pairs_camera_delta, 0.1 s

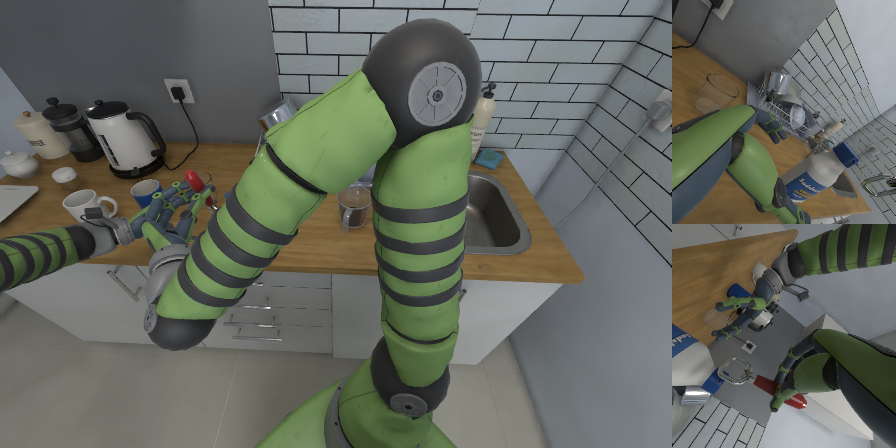R -253 -60 529, 21 -77 60, -98 -13 17, 18, tips 14 24 147, 22 56 144, 5 57 145. L -321 -8 694, 97 17 17, -1 72 -69, 104, tips 15 19 143, 23 -100 144, 6 -101 144. Camera 1483, 0 -69 -73

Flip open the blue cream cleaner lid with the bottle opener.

R: position x=+6 y=+1 z=+0 rotation rx=+3.0 ry=+0.3 rz=+2.5 grip=-15 thumb thumb_x=+2 thumb_y=+25 thumb_z=-2 index index_x=-2 index_y=-16 index_z=-7 middle middle_x=+0 middle_y=-11 middle_z=-5 | L: position x=+1 y=+0 z=+0 rotation rx=+0.0 ry=+0.0 rz=+0.1 grip=-1 thumb thumb_x=+0 thumb_y=-1 thumb_z=+0 index index_x=+0 index_y=+0 index_z=+0 middle middle_x=+0 middle_y=+0 middle_z=+0
